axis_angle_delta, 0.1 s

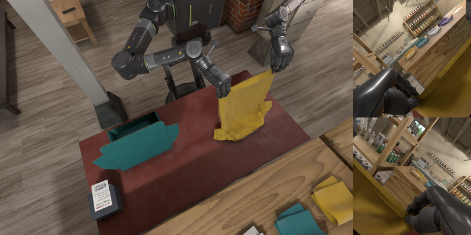R 511 -134 296, 35 12 -93, 88 29 37, 0, tips 16 41 124, 23 52 126, 7 51 127, -13 47 121, -28 49 110. L 510 139 296, 36 -13 -93, -88 30 -38, 0, tips 16 -40 125, 22 -54 127, 5 -50 126, -13 -47 122, -28 -49 109. Base. Camera 852 -498 932, -45 17 -88, 44 90 -5

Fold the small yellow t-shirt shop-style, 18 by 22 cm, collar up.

right position: 3.4 0.0 3.9; rotation: 0.32 -0.92 -0.23 2.2; thumb: 0.4 3.5 -1.9; index: -0.4 -1.9 -0.9; middle: -0.2 -1.4 -0.8; ring: 0.0 0.0 0.0; little: 0.0 0.0 0.0
left position: 3.5 0.0 3.9; rotation: -0.38 -0.89 0.24 2.1; thumb: 0.3 -3.9 -2.0; index: -0.3 2.2 -1.0; middle: 0.0 1.1 -0.6; ring: 0.0 0.0 0.0; little: 0.0 0.0 0.0
base: 0.0 0.0 0.0
